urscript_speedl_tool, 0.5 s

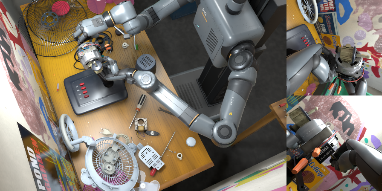R -220 993 639, -63 77 -11, -65 -61 -45, 0, tips 15 45 121, 24 50 124, 6 49 121, -14 43 56. L -139 1014 572, -63 -31 72, 64 -73 25, 0, tips 14 -44 104, 24 -47 106, 6 -45 63, -14 -42 56. Base. Camera 1384, 3 93 38, 100 -4 0

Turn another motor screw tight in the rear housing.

speedl(in_tool([0.000, 0.000, 0.000, 0.00, 0.00, 0.00]), a=5) # right
rq_move(255) # right
set_thumb([0.000, 0.000, 0.000]) # right
set_index([0.000, 0.000, 0.000]) # right
set_middle([0.000, 0.000, 0.000]) # right
set_ring([0.000, 0.000, 0.000]) # right
speedl(in_tool([0.001, 0.001, -0.002, 0.00, 0.00, 0.00]), a=5) # left
rq_move(244) # left
set_thumb([-0.009, 0.056, 0.026]) # left
set_index([0.004, -0.061, 0.030]) # left
set_middle([0.000, 0.002, 0.021]) # left
set_ring([0.000, 0.004, 0.019]) # left
set_base([0.000, 0.000, 0.000])
